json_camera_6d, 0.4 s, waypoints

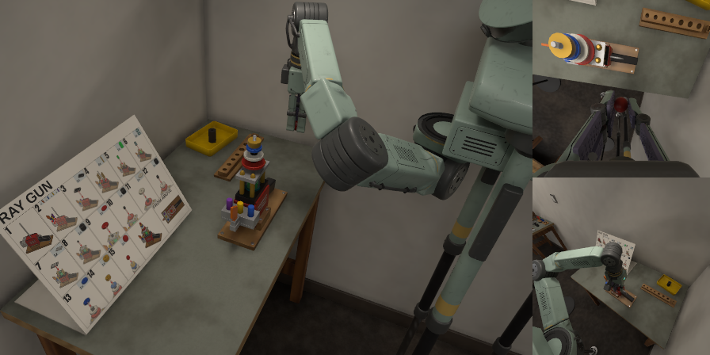R 76 -138 1039, -6 79 61, 23 -58 78, 21. Base. Camera 1571, 6 -79 -61
{"arm": {"position": [0.076, -0.138, 1.039], "rotation": [-0.972, -0.183, 0.147, 0.228, -0.583, 0.780], "gripper": 0.021}, "base": [0.000, 0.000, 0.000]}

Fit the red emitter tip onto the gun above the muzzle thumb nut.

{"arm": {"position": [0.007, -0.144, 0.981], "rotation": [-0.972, -0.183, 0.146, 0.226, -0.580, 0.782], "gripper": 0.009}, "base": [0.000, 0.000, 0.000]}
